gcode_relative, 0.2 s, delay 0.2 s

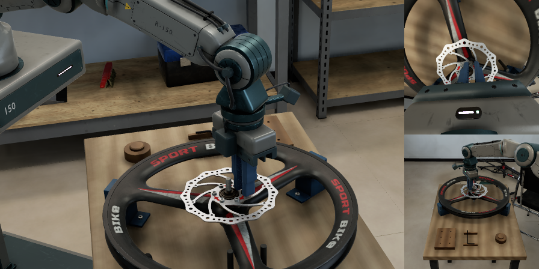R 744 -167 111, 0 1 -100, 85 -53 -1, 12. Camera 1099 -1018 745, -39 77 -50, 90 42 -5

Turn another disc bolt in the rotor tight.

G91 G1 X-0.2 Y0.0 Z-0.4 A0.0 B0.0 C0.0 S0.2
